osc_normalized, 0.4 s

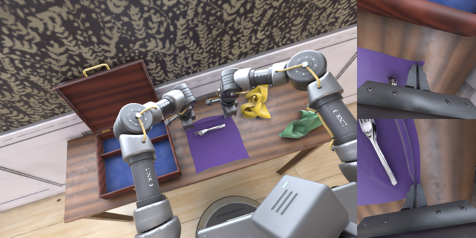R 581 -96 13, 1 0 -100, 100 0 1, 4. L 583 107 13, 1 0 -100, 100 -1 1, 4. Base. Camera 128 145 883, 51 -1 -86, -26 -95 -15

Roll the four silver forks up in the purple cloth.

[-0.016, 0.000, 0.006, -0.001, 0.000, 0.000, 1.00, -0.023, -0.001, 0.000, 0.000, 0.000, 0.000, 1.00, 0.000, 0.000, 0.000]
